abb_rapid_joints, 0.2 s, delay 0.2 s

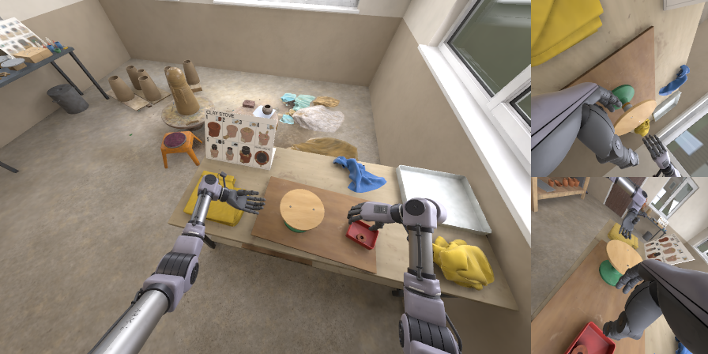R joints 24 25 88 61 -99 -65, 517 -334 953, 0 0 -100, 27 96 0, 63, tips 15 8 124, 24 85 126, 5 86 126, -14 85 122, -36 85 110. L joints 33 6 56 72 -90 83, 580 87 948, -2 -97 24, -11 24 96, 84, tips 15 1 124, 25 -98 125, 5 -98 125, -15 -95 122, -40 -102 103. Torso joints 541. Base. Camera 230 10 1642, 55 8 -83, 14 -99 0
T_ROB_R: MoveAbsJ [23.8,25.3,88.1,61.0,-99.0,-65.2], vmax, fine, tool0;
T_ROB_R: g_MoveTo 62.6;
T_ROB_R: Set_thumb [15.0,7.9,124.4];
T_ROB_R: Set_index [24.0,85.3,125.6];
T_ROB_R: Set_middle [5.0,85.7,125.7];
T_ROB_R: Set_ring [-14.2,85.4,122.0];
T_ROB_R: Set_little [-36.1,85.3,109.8];
T_ROB_L: MoveAbsJ [32.9,5.7,56.2,71.9,-89.5,82.6], vmax, fine, tool0;
T_ROB_L: g_MoveTo 83.7;
T_ROB_L: Set_thumb [14.8,0.6,124.2];
T_ROB_L: Set_index [25.2,-97.9,125.3];
T_ROB_L: Set_middle [5.0,-98.2,125.2];
T_ROB_L: Set_ring [-15.1,-94.5,121.6];
T_ROB_L: Set_little [-39.6,-101.7,103.4];
Set_torso [541.3];
Set_base [0.0,0.0,0.0];

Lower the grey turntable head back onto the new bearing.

T_ROB_R: MoveAbsJ [23.8,25.3,88.2,60.9,-99.0,-65.2], vmax, fine, tool0;
T_ROB_R: g_MoveTo 62.8;
T_ROB_R: Set_thumb [15.1,7.8,124.3];
T_ROB_R: Set_index [24.1,85.4,125.6];
T_ROB_R: Set_middle [5.0,85.9,125.7];
T_ROB_R: Set_ring [-14.2,85.6,122.0];
T_ROB_R: Set_little [-36.2,84.6,109.7];
T_ROB_L: MoveAbsJ [32.2,6.5,59.4,73.2,-90.8,84.8], vmax, fine, tool0;
T_ROB_L: g_MoveTo 80.5;
T_ROB_L: Set_thumb [15.0,-0.1,124.2];
T_ROB_L: Set_index [25.2,-94.9,125.3];
T_ROB_L: Set_middle [5.0,-94.3,125.2];
T_ROB_L: Set_ring [-14.9,-94.8,121.6];
T_ROB_L: Set_little [-39.5,-101.2,103.8];
Set_base [0.0,0.1,0.0];
